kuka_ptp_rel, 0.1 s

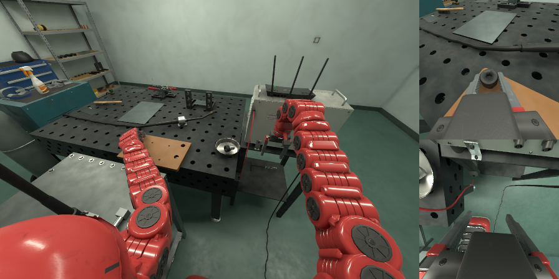R joints 19 34 -13 2 6 -37 9, 716 -161 108, 0 0 -100, 0 -100 0, 80. L joints 6 26 21 2 26 -12 -21, 749 650 50, 67 48 -57, 59 -81 0, 39. Torso joints 606. Camera 164 19 632, 73 19 -65, 25 -97 0

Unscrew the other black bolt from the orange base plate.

R: PTP_REL {A1 1.17, A2 -0.34, A3 -0.68, A4 0.47, A5 -0.10, A6 -0.25, A7 0.33}
L: PTP_REL {A1 0.34, A2 -1.83, A3 -1.62, A4 2.41, A5 -7.60, A6 -1.98, A7 13.52}
L: GRIP(30.2)
SET_torso({t1 2.8})
